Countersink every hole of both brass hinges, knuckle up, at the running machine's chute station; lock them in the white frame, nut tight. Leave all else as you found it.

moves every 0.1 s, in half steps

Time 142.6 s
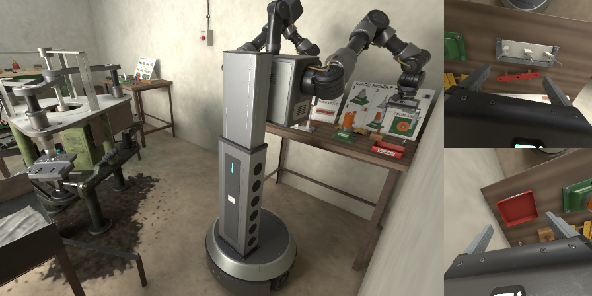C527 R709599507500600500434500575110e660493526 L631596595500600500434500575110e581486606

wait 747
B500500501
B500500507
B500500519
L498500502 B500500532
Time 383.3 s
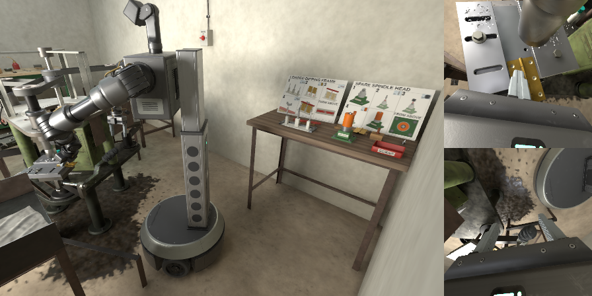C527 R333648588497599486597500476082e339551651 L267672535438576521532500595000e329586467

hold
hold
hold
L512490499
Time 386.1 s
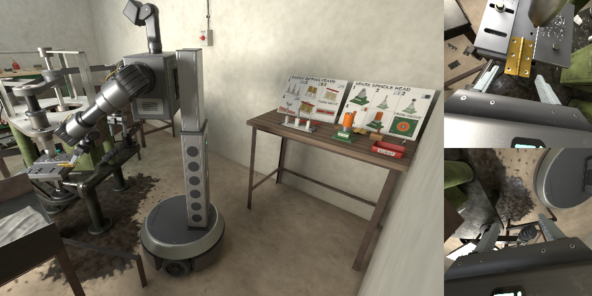C527 R333648588497599486597500476082e339551651 L283667541439579493488500599077e336597480

hold
L492514499
L482526498498498500500
L476530498
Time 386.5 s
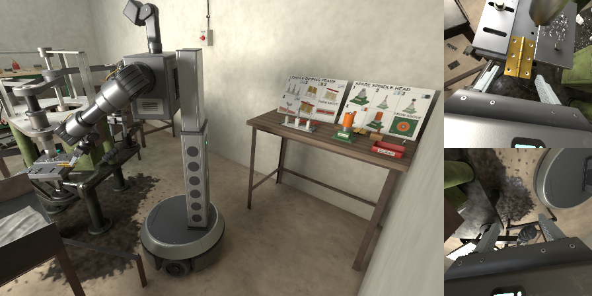C527 R333648588497599486597500476082e339551651 L282669540439579493488500599077e335596481

L478528498500498500500
L480526498
L484522498
hold
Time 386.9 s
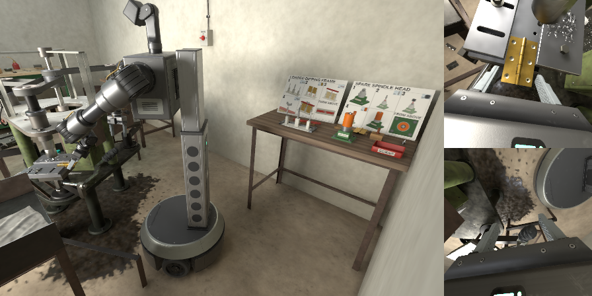C527 R333648588497599486597500476082e339551651 L278675540439579491487501599077e335596484

L498504498
hold
L500500498500500500496
hold
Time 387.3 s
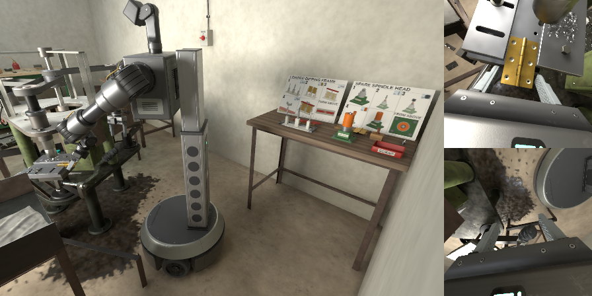C527 R333648588497599486597500476082e339551651 L277675540439579492487500599077e335596484

L500500500500500500496
L500500500500500500496
hold
L500500500500500500496
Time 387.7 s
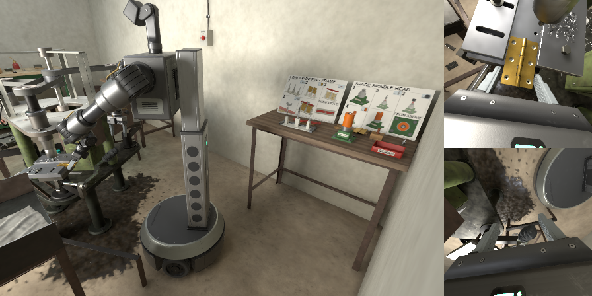C527 R333648588497599486597500476082e339551651 L277675540439579492487500599069e335596484

hold
L500500500500500500496
hold
L502500500500500500496
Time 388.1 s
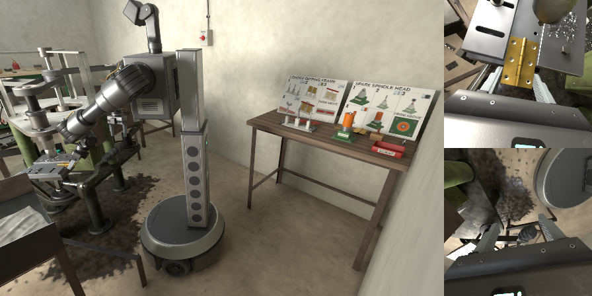C527 R333648588497599486597500476082e339551651 L277675540439579492487500599062e335596484

hold
L500500500500500500496
L500500500500500500505
hold
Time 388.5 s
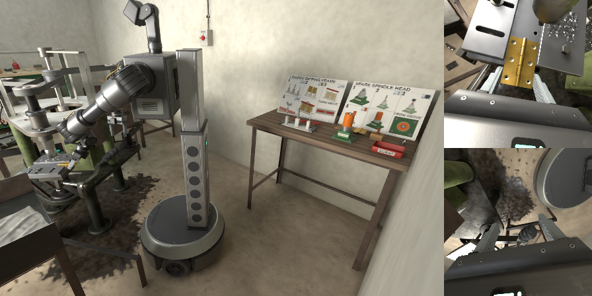C527 R333648588497599486597500476082e339551651 L277675540439579492487500599062e335596484

hold
hold
hold
hold
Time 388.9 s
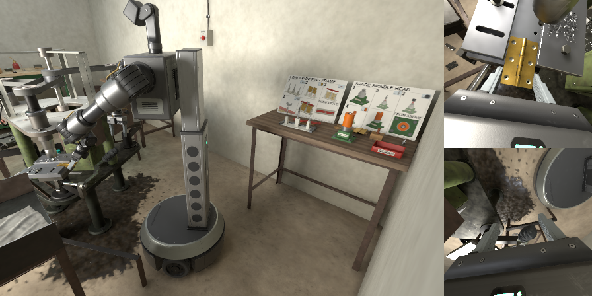C527 R333648588497599486597500476082e339551651 L277675540439579492487500599062e335596484

hold
R505486510496498502460 L502484500500502500500
R510472521492498503460 L506468499500504500500
R518450536484500504462 L512456497500508502500
